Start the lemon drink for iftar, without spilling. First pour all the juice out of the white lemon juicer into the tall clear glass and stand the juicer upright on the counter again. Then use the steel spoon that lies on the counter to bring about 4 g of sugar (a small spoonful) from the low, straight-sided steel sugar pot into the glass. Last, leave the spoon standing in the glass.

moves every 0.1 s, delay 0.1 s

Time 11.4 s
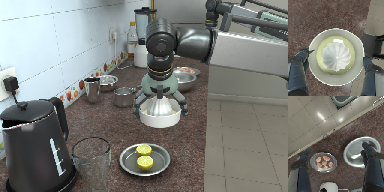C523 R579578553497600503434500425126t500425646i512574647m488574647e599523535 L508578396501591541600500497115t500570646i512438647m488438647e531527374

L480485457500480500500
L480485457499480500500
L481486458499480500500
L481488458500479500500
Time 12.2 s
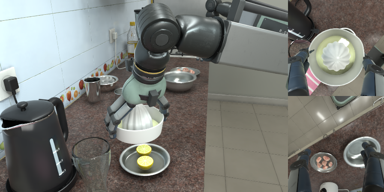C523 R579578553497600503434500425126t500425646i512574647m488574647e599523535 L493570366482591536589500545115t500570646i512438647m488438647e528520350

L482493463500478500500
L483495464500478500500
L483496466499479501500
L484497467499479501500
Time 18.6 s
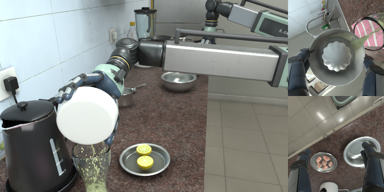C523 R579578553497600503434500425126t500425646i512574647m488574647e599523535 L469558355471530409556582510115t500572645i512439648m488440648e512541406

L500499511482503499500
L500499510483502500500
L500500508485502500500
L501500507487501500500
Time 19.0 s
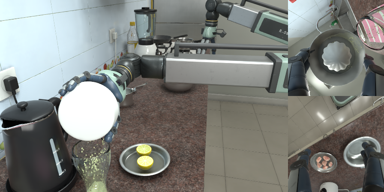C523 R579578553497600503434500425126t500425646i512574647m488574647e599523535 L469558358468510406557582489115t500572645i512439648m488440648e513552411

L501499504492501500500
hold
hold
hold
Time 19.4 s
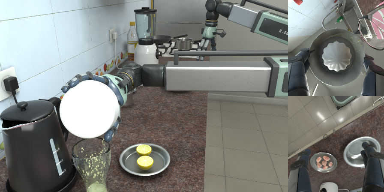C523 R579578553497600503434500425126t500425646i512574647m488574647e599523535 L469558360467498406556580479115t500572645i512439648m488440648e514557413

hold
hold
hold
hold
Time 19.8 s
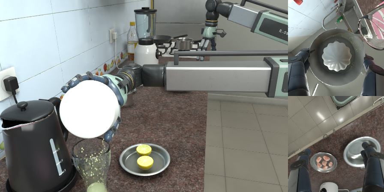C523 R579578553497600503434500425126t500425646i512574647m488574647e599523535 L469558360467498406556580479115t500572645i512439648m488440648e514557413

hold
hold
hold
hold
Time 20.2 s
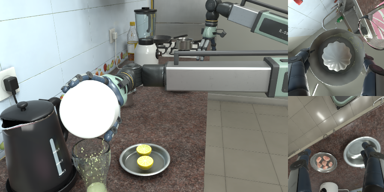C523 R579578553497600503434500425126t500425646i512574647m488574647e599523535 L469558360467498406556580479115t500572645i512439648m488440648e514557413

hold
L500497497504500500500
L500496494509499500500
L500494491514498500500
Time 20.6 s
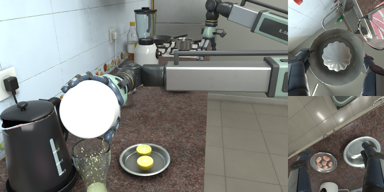C523 R579578553497600503434500425126t500425646i512574647m488574647e599523535 L469558360467500406556580480115t500572645i512439648m488440648e514557413

L501495490518498500500
L501494488520498501500
L501495488521498501500
L503497491521499501500
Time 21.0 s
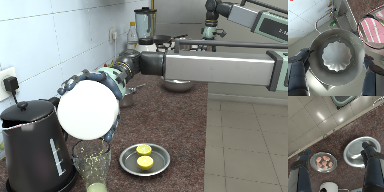C523 R579578553497600503434500425126t500425646i512574647m488574647e599523535 L469557357469518407556583497115t500572645i512439648m488440648e513546409

L506499497520501500500
L512502509518506500500
L518505521515511500500
L523507532513516499500
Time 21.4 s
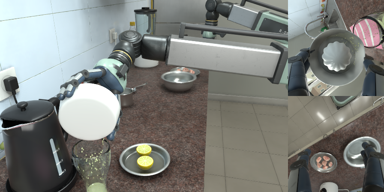C523 R579578553497600503434500425126t500425646i512574647m488574647e599523535 L471557355468540414556581517115t500572645i512439648m488440648e515535404

L526510537511518499500
L526511538511519498500
L526511538511519498500
L525511536511519497500
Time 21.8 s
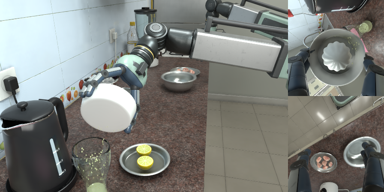C523 R579578553497600503434500425126t500425646i512574647m488574647e599523535 L479561368452552430561578517115t500572645i512439648m488440648e533533407

L525511536510520497500
L524511535510520496500
L523511534510520495500
L522511533510519494500
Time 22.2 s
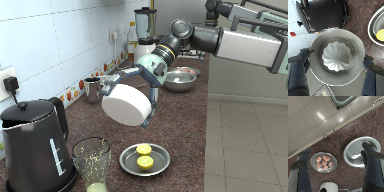C523 R579578553497600503434500425126t500425646i512574647m488574647e599523535 L488566382439562450567574511115t500572645i512439648m488440648e549532407

L522512532509519494500
L522512531509519493500
L521512531509520493500
L520511531508520492500
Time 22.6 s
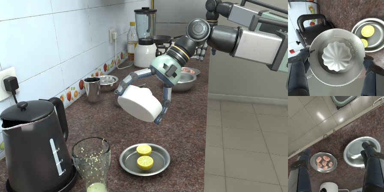C523 R579578553497600503434500425126t500425646i512574647m488574647e599523535 L495570394435571473574568502115t500572645i512439648m488440648e559532406

L520511530508520492500
L520512530507519491500
L519512530507519491500
L519512530506519490500
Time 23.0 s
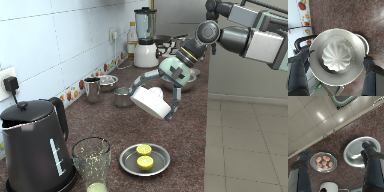C523 R579578553497600503434500425126t500425646i512574647m488574647e599523535 L503575406439579495579561489115t500572645i512439648m488440648e564532404

L518512529506520490500
L518513529505520490500
L517513530505520490500
L518512531504520489500
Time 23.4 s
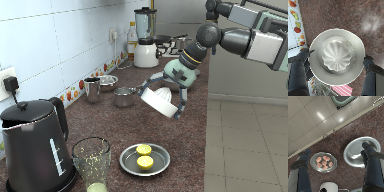C523 R579578553497600503434500425126t500425646i512574647m488574647e599523535 L510580417449585515581553474115t500572645i512439648m488440648e565533403

L518512531503519489500
L518513531503519489500
L517513531502519489500
L517513531501520489500
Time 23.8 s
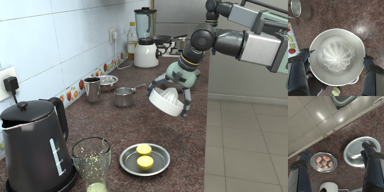C523 R579578553497600503434500425126t500425646i512574647m488574647e599523535 L517585428466590528579544456115t500572645i512439648m488440648e561535406

L517513532500520489500
L518513532500520488500
L518513533500519488500
L518513534499519489500
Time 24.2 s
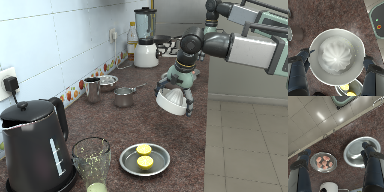C523 R579578553497600503434500425126t500425646i512574647m488574647e599523535 L523590440486593535571534438115t500572645i512439648m488440648e555537413

L518513535498519489500
L519514535497520490500
L519514536496520490500
L520514537496519490500
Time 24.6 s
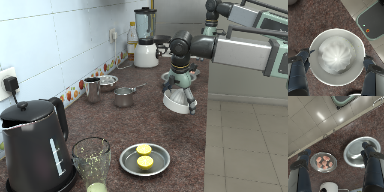C523 R579578553497600503434500425126t500425646i512574647m488574647e599523535 L530596452507594533558523422115t500572645i512439648m488440648e549540424

L521514538495519490500
L521514538495519490500
L522514539495519491500
L522514538494519491500
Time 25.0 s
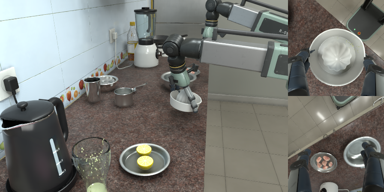C523 R579578553497600503434500425126t500425646i512574647m488574647e599523535 L538601466526594523539512409115t500572645i512439648m488440648e545545440

L521514536494517492500
L517515529495514494500
L512515520497509496500
L506514510499505498500
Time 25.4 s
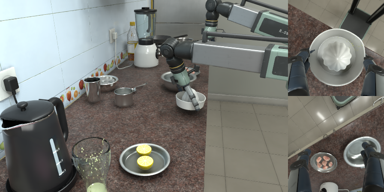C523 R579578553497600503434500425126t500425646i512574647m488574647e599523535 L546607478538592510520502402115t500572645i512439648m488440648e543551459

L503513504
L500511501
L500508500500500500500
L500505499
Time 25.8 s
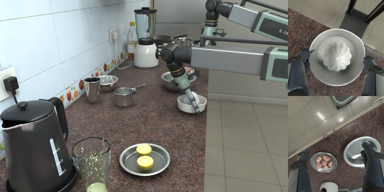C523 R579578553497600503434500425126t500425646i512574647m488574647e599523535 L548612481541591507515501401115t500572645i512439648m488440648e544555463

hold
hold
hold
hold
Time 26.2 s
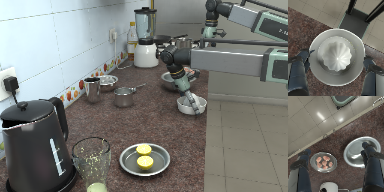C523 R579578553497600503434500425126t500425646i512574647m488574647e599523535 L548613481541591507515501401115t500572645i512439648m488440648e543557463

Lt500486504i500516502m500516502
Lt500495502i500505501m500505501
Lt500501500i500499500m500499500
Lt500503500i500497500m500497500
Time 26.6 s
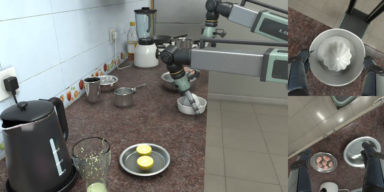C523 R579578553497600503434500425126t500425646i512574647m488574647e599523535 L548613481541591507515501401116t500573645i512439648m488439648e543557463

Lt500504500i500496501m500496501
Lt500511495i500482495m500481495
Lt500512493i500479493m500482494
Lt500507495i500486495
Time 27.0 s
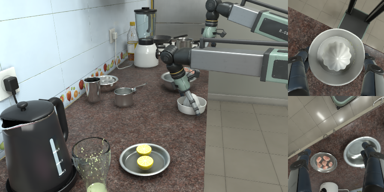C523 R579578553497600503434500425126t500425646i512574647m488574647e599523535 L548613481541591507515501401126t500580643i512430647m488430647e543557463

Lt500500499i500496498m500496498
Lt500496502i500501500
hold
hold
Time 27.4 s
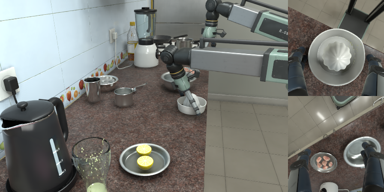C523 R579578553497600503434500425126t500425646i512574647m488574647e599523535 L548613481541591507515501401126t500585640i512417642m488418642e543557463

hold
hold
L498492499
L496485499
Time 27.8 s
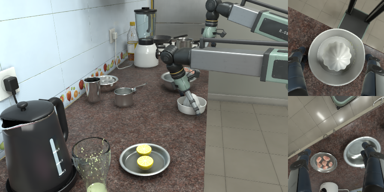C523 R579578553497600503434500425126t500425646i512574647m488574647e599523535 L548613481541591507515501401126t500583641i512418642m488418642e543557463

L493477498
L492472498
L492467498
L493464499
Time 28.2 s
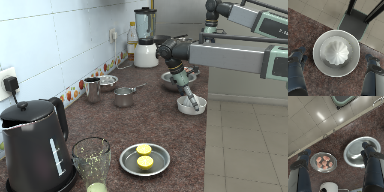C523 R579578553497600503434500425126t500425646i512574647m488574647e599523535 L546607481540591507515501401126t500583641i512418642m488418642e542551462

L494464499
L495467499
L497478499
L499489499
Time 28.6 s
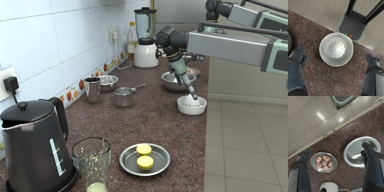C523 R579578553497600503434500425126t500425646i512574647m488574647e599523535 L543595480540591507515501401126t500583641i512418642m488418642e539541462

hold
hold
hold
L494497505501493500500t500489505i500514505m500511505
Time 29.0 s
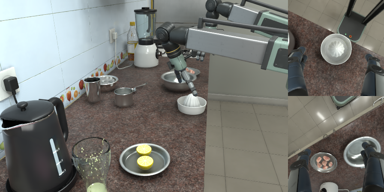C523 R579578553497600503434500425126t500425646i512574647m488574647e599523535 L543592480540591507515501401126t500583641i512418642m488418642e539538462

L488494510503485501500
L482491517505477501500t500490503m500510503
L478491521506471501500t500494501i500512501m500513501
L475491525507467500500i500512500m500512500
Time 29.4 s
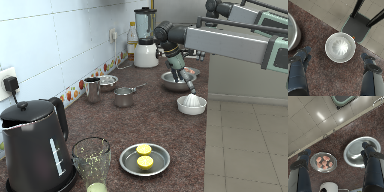C523 R579578553497600503434500425126t500425646i512574647m488574647e599523535 L540591484538591515530503405126t500573645i512430647m488429647e537537461

L474492527508464499500t500497500i500511500m500511500
L474494529508464499500t500490500i500510500m500511500
L474496530508463498500t500490500i500511500m500512500
L474498530509463497500t500490500i500511500m500512500
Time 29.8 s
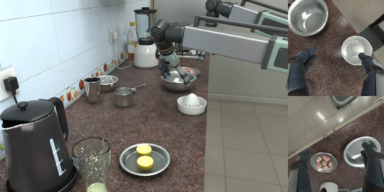C523 R579578553497600503434500425126t500425646i512574647m488574647e599523535 L530588494528589537566510426105t500566646i512444647m488444647e535536459

L474500530509463496500t500491500i500511500m500512500
L474503529510464496500t500491500i500511500m500512500
L475505528510464496500t500491500i500512500m500512500
L475507527511464495500t500491500i500511500m500511500
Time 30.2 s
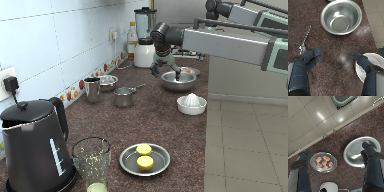C523 R579578553497600503434500425126t500425646i512574647m488574647e599523535 L521588505511583554592512463078t500553646i512458647m488459647e535539459

L475508527512464495500t500490500i500505500m500505500
L474510526513464494500t500490500i500504500m500504500
L474511525513465494500t500490500
L473512523514465494500t500499499i500503499
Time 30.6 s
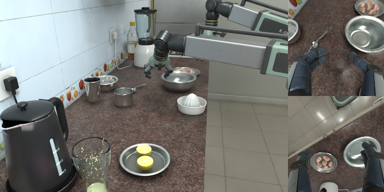C523 R579578553497600503434500425126t500425646i512574647m488574647e599523535 L511591516490575565599506508057t500542646i512467647m488468647e538546462

L473514523515466495500t500492498i500509498m500508498
L472515522517466496500t500495500i500501500m500501500
L472516522518467496500m500499500
L472516522519469497500t500498501
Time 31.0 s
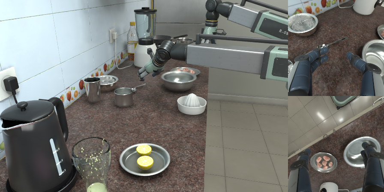C523 R579578553497600503434500425126t500425646i512574647m488574647e599523535 L500595524466564569587494548043t500533645i512473646m488473646e541555467

L472516522519472498500i500498500
L475515520518477499500
L478512517515482499500
L486508511510489500500
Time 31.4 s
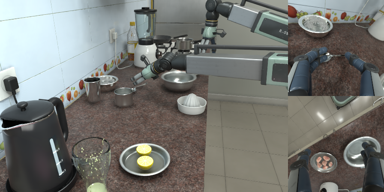C523 R579578553497600503434500425126t500425646i512574647m488574647e599523535 L489601532445551566565476572044t500532646i512470647m488470646e542567476

hold
hold
hold
L500504499
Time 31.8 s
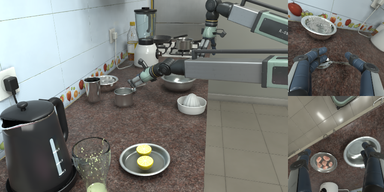C523 R579578553497600503434500425126t500425646i512574647m488574647e599523535 L486603535439545565558470576044t500532646i512469647m488470646e542571479

L500509499500499500500
L500513499
L500512499
L500509498
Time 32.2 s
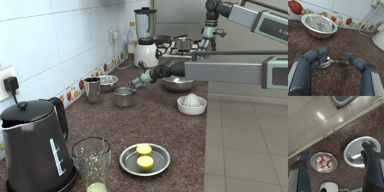C523 R579578553497600503434500425126t500425646i512574647m488574647e599523535 L486605535438545564557470576044t500532646i512469647m488470646e542574479

hold
hold
hold
hold
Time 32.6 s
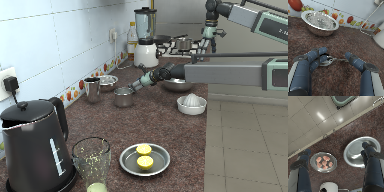C523 R579578553497600503434500425126t500425646i512574647m488574647e599523535 L486608534438545564557470576044t500532646i512469647m488470646e542576479

L500501500
L500503500
L500506500
L500506499
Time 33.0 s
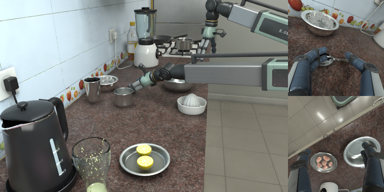C523 R579578553497600503434500425126t500425646i512574647m488574647e599523535 L486609534438545564557470576044t500532646i512469647m488470646e542576479

L500506499
L500506499
L500499499
Lm500498501
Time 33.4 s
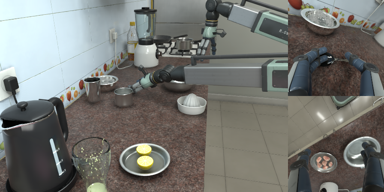C523 R579578553497600503434500425126t500425646i512574647m488574647e599523535 L486610534438545564557470576044t500532646i512469647m488471646e542578479

Lm500497501
hold
L500499500m500497501
hold
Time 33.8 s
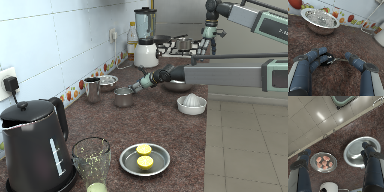C523 R579578553497600503434500425126t500425646i512574647m488574647e599523535 L486610534438545564557470576044t500532646i512469647m488470646e542578479

L500499499
L504500493499502500500
L509501486499504499500
L515501476499507498500m500498500
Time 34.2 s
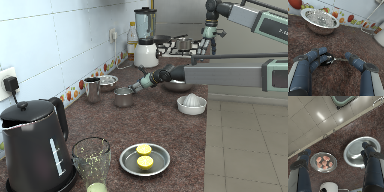C523 R579578553497600503434500425126t500425646i512574647m488574647e599523535 L486610534438545564558470576045t500532646i512469647m488470647e542578479

L519501469499509498500
L521500464498511498500m500499500
L522501460498512498500
L522501459498512498500m500500499
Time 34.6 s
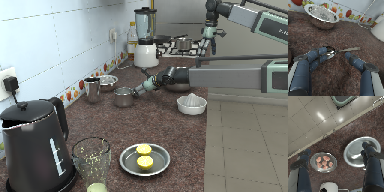C523 R579578553497600503434500425126t500425646i512574647m488574647e599523535 L492611524446548569564470571045t500532646i512469647m488469647e545577467

L520501457498512498500
L519501457498513498500
L517501456498513498500
L516501456498513498500m500501501
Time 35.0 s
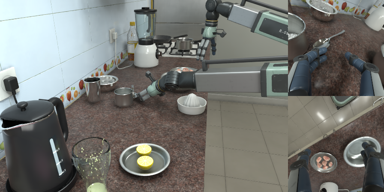C523 R579578553497600503434500425126t500425646i512574647m488574647e599523535 L500611509458551575573471561045t500532646i512469647m488469646e547575451

L514501455497513498500
L513501455497513498500
L511501454497513498500
L510502453497513498500m500499500
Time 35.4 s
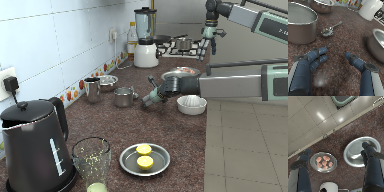C523 R579578553497600503434500425126t500425646i512574647m488574647e599523535 L506612494471554579582471550044t500532646i512469647m488471647e546574435

L508502453497513498500m500497500
L506502453497513498500m500495500
L504501452496513498500m500494501
L502501452496513498500m500493501
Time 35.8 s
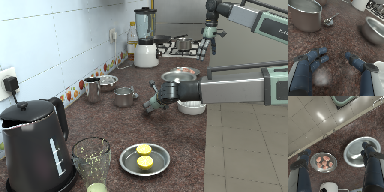C523 R579578553497600503434500425126t500425646i512574647m488574647e599523535 L509612477484556581588471537043t500532646i512469647m488474646e542573421

L501501452496513498500m500492501
L499501452496513498500m500492501
L497502452496513498500m500492502
L495502452496512498500m500492502
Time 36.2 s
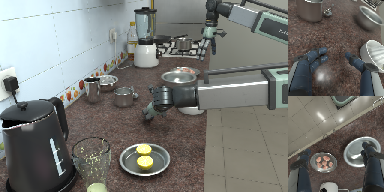C523 R579578553497600503434500425126t500425646i512574647m488574647e599523535 L510612461498560580593471524043t500532646i512469647m488472646e536571407

L494502452496512498500m500492502
L493502453496512499500m500491501
L492502455496511499500
L491502461497509499500m500491501
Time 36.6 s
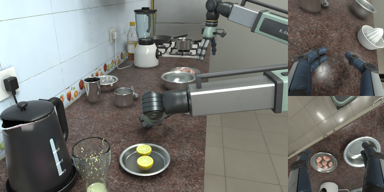C523 R579578553497600503434500425126t500425646i512574647m488574647e599523535 L509611444511562577595471510044t500532646i512469647m488471646e527570395

L492502468497508499500
L494502478
hold
hold
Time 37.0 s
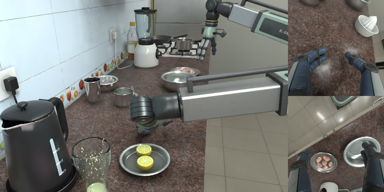C523 R579578553497600503434500425126t500425646i512574647m488574647e599523535 L507611432519564574596471501045t500532646i512469647m488469646e520569387

Lm500493502
hold
L500499500500500500500
L499497500
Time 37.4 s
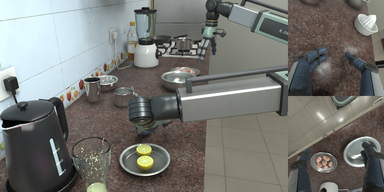C523 R579578553497600503434500425126t500425646i512574647m488574647e599523535 L507611431519564574596471500045t500532646i512469647m488469647e520569386

L498494500499500499500
L498485500m500496500
L499475500m500503499
L500467500m500506499
